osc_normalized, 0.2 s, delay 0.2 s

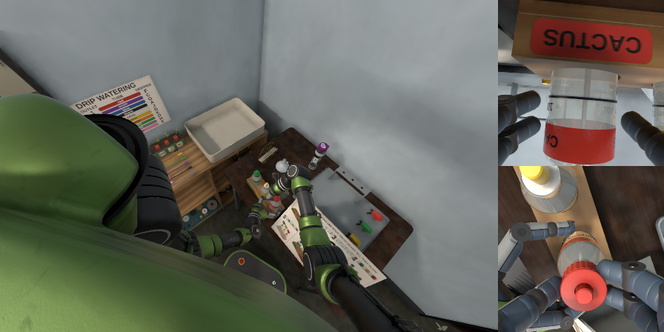R 464 88 153, 4 0 -100, 74 -67 3, 26, tips 0 -21 145, 12 21 146, -12 22 146. L 457 87 74, 81 -41 -42, 46 89 0, 66, tips 0 42 146, 12 -41 147, -12 -41 146. Base. Camera 91 35 1043, 45 26 -86, 50 -87 0

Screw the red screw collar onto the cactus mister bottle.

[-0.009, -0.003, -0.013, 0.000, 0.000, 0.000, 0.83, 0.000, 0.000, 0.000, 0.000, 0.000, 0.000, 0.000, 0.000, 0.000, 0.000, 0.000, 0.000, 0.000, 0.000, 0.000, -0.05, 0.000, 0.000, 0.000, 0.000, 0.000, 0.000, 0.000, 0.000, 0.000, 0.000, 0.000, 0.000]
